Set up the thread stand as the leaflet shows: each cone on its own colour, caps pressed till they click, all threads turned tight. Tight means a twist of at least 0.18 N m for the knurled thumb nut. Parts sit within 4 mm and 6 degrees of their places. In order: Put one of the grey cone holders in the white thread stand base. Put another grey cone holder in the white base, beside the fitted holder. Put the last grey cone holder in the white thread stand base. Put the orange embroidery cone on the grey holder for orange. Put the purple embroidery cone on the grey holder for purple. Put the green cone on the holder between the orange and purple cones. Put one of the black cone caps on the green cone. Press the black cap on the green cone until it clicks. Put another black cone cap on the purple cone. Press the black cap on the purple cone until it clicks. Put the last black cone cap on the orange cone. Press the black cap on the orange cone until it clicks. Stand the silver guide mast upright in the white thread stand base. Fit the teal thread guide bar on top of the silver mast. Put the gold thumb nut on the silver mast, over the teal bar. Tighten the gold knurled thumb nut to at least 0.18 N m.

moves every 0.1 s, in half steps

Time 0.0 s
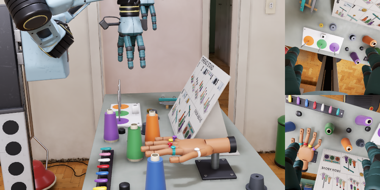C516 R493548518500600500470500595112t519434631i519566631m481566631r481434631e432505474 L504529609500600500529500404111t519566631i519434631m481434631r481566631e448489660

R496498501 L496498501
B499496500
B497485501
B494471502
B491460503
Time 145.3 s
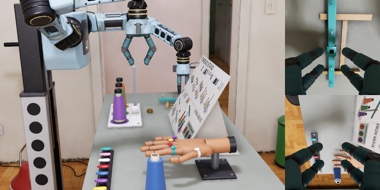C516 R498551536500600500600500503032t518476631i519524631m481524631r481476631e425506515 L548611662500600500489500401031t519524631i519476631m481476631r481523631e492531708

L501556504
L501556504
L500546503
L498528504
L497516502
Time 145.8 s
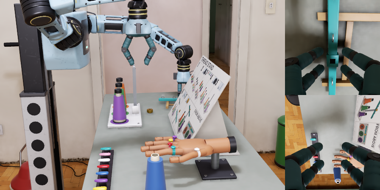C516 R499551536500600500600500503032t518476631i519524631m481524631r481476631e425506515 L549621663500600500489500401031t519524631i519476631m481476631r481523631e492536706

hold
hold
hold
hold
Lt500495500i500505500m500505500r500495500
hold
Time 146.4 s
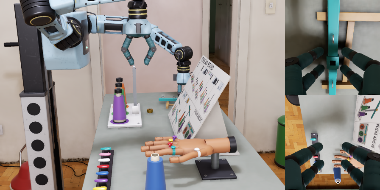C516 R499551536500600500600500503032t518476631i519524631m481524631r481476631e425506515 L549622663500600500489500401027t519522631i519478631m481478631r481522631e492537705

Li500505500m500505500
Lt500495500i500505500m500505500r500495500
Li500505500m500505500r500496500
Lt500495500i500505500m500505500r500496500
Lt500495500i500505500m500505500r500495500
Lt500499500i500501500m500501500r500499500
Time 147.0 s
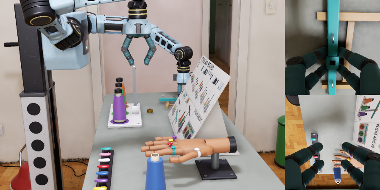C516 R499551536500600500600500503032t518476631i519524631m481524631r481476631e425506515 L549622663500600500489500401014t519515631i519485631m481484631r481516631e492537705

Lt500492497i500513495m500514495r500487495
Lt500484492i500526486m500526486r500475487
Lt500478488i500534479m500534479r500467480
Li500532480m500532480r500469481
L498492501m500531481
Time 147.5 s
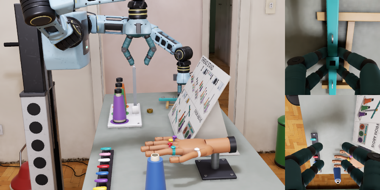C516 R499551536500600500600500503032t518476631i519524631m481524631r481476631e425506515 L549622663500600500489500401009t519513630i519487631m481487631r481513630e492537705

L498480501t500481490r500470482
L497456500500504500500
L496426501500512500500
L489398495500526500500
L477378489500544500500
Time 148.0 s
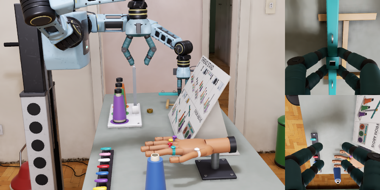C516 R499551536500600500600500503032t518476631i519524631m481524631r481476631e425506515 L549615662500600500486500401009t519513630i519487631m481487631r481513630e492532708

L461372477500556500500
L441376463500564500500e488426518
L422390450501566502500
L407406439501566502500
L396418432501564502500
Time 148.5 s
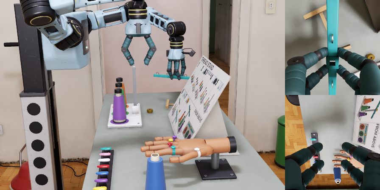C516 R498551536500600500600500503032t518476631i519524631m481524631r481476631e425506515 L538591655501600500447500415009t519513630i519487631m481487631r481513630e489518712

L392424430500564500500
L390428429500562500500
L388430428501562502500
L388432428500562503500
L387432426500562503500
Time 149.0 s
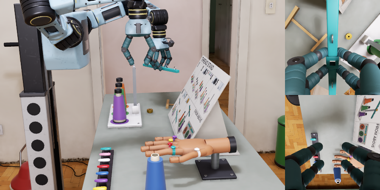C516 R498551536500600500600500503032t518476631i519524631m481524631r481476631e425506515 L520578642501600500420501440009t519513630i519487631m481487631r481513630e487510711

L390430427500562503500e492462461
L387430426500562503500
L392436430501560502500
L399450435501558502500
L418472448498548501500
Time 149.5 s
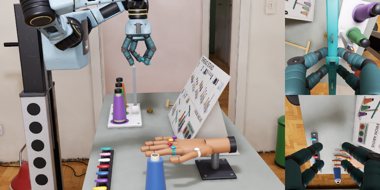C516 R498551536500600500600500503032t518476631i519524631m481524631r481476631e425506515 L499565628501600500403501477009t519513630i519487631m481487631r481513630e486503703

L447498467498536501500
L471512484
hold
hold
L496502501
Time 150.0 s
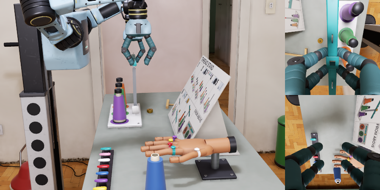C516 R499551536500600500600500503032t518476631i519524631m481524631r481476631e425506515 L491565623500600499400500496009t519513630i519487631m481487631r481513630e486503699

hold
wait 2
L497500502
L497504502500502500500
L497506502
L497510502
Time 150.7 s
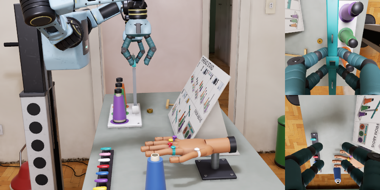C516 R498551536500600500600500503032t518476631i519524631m481524631r481476631e425506515 L491566622500600500400500497009t519513630i519487631m481487631r481513630e486504699

L498512501
L498514501
L498514501
L497514502
L497514502500500497500
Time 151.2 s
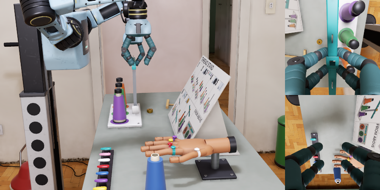C516 R498551536500600500600500503032t518476631i519524631m481524631r481476631e425506515 L491568622500600500400500497009t519513630i519487631m481487631r481513630e487505699

L497514502
L498514501
L498514501500500500500
L497514502
L497514502
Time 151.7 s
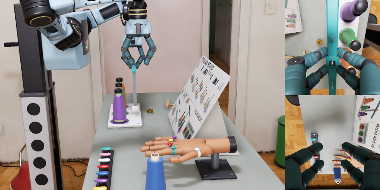C516 R498551536500600500600500503032t518476631i519524631m481524631r481476631e425506515 L491571622501600500400501497009t519513630i519487631m481487631r481513630e487506698

L497514502
L498514501
L498512501t499481491i501532480m501531480r501470482
hold
L497498502
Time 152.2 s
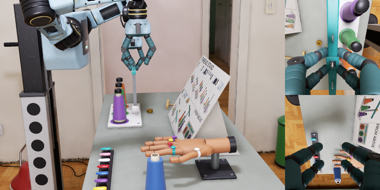C516 R498551536500600500600500503032t518476631i519524631m481524631r481476631e425506515 L491573622501600500400501497009t518513630i519487630m481487630r481513630e488507698

hold
hold
hold
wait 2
L500498503t500489496i500519491m500519491r500482492
Lt500499499i500502499m500502499r500498499
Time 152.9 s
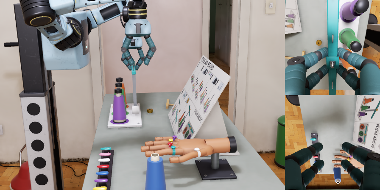C516 R498551536500600500600500503032t518476631i519524631m481524631r481476631e425506515 L491573622501600500400501497010t518513630i519487630m481487630r481513630e488507698

L500496503t500502500i500498500m500498500r500502500
Lt500504500i500496500m500496500r500504500
L497494502t500509500i500490500m500490500r500509500
L497494502t500514500i500485500m500485500r500514500
L497486502t500510500i500488500m500488500r500511500
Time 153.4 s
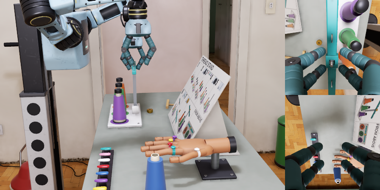C516 R498551536500600500600500503032t518476631i519524631m481524631r481476631e425506515 L491572622501600500400501497024t519520630i519480631m481480631r481520631e488506698

L500478503500496500500i500494500m500494500r500506500
L506462505504484499500
L511450509508466501500t500500501
L517448513514450502500
L521454515515438504500
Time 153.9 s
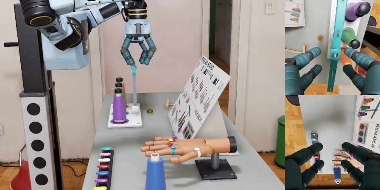C516 R498551536500600500600500503032t518476631i519524631m481524631r481476631e425506515 L492566623500600503401500483040t519528631i519472631m481472631r481528631e486503698

L526462518516432505500
L530466521517428507500
L531472522517428510500
L531478522517428510500e494490482
L530484521515428511500
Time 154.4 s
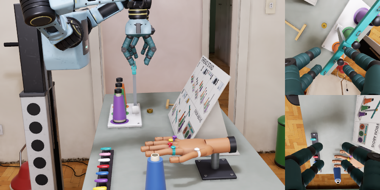C516 R498551536500600500600500503032t518476631i519524631m481524631r481476631e425506515 L498559627491599512420500441040t519528631i519472631m481472631r481528631e485501695

L527492520514428512500
L523500518512428513500
L519510516511428515500
L515520514510426517500
L511526512507426517500
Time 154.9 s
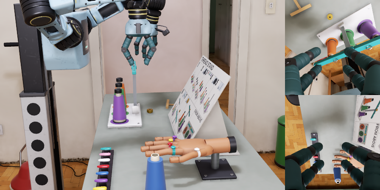C516 R498551536500600500600500503032t518476631i519524631m481524631r481476631e425506515 L503560630475596512457500410040t519528631i519472631m481472631r481528631e486502694

L507536510506428518500
L505544506503430518500e510524517
L501564504501432519500
L501582504502440516500
L498608504501458512500
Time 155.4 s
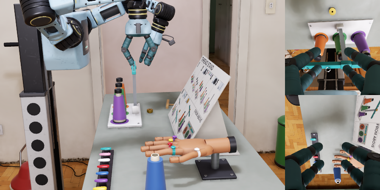C516 R498551536500600500600500503032t518476631i519524631m481524631r481476631e425506515 L504569630460592499502500400040t519528631i519472631m481472631r481528631e488508697

L498628504499476506500
L497640502
L497644502
L497640502e515566479
L497630502
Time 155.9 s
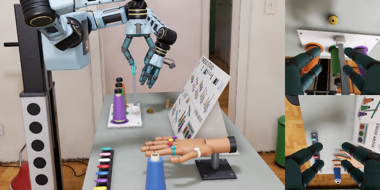C516 R499551536500600500600500503032t518476631i519524631m481524631r481476631e425506515 L504595631457590495512500401040t519528631i519472631m481472631r481528631e492521697

L497604502
L497574502
L497542502
hold
hold
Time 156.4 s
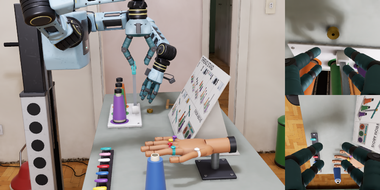C516 R499551536500600500600500503032t518476631i519524631m481524631r481476631e425506515 L503610631458590495512500401040t519528631i519472631m481472631r481528631e493528694

L498502501
hold
hold
L498510501
L500524500
L500546500
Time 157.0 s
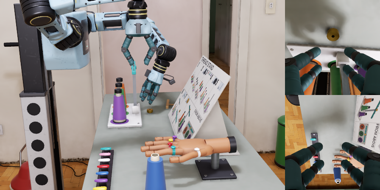C516 R498551536500600500600500503032t518476631i519524631m481524631r481476631e425506515 L503611631458591495512500401040t519528631i519472631m481472631r481528631e493529694

L500562500
L498562501
L498552501
hold
L497516502
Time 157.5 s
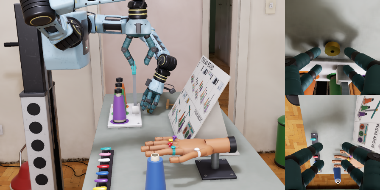C516 R499551536500600500600500503032t518476631i519524631m481524631r481476631e425506515 L504622630458590495512500401040t519528631i519472631m481472631r481528631e493536691

hold
hold
hold
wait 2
Lt500488499i500512500m500512500r500489500
Lt500488499
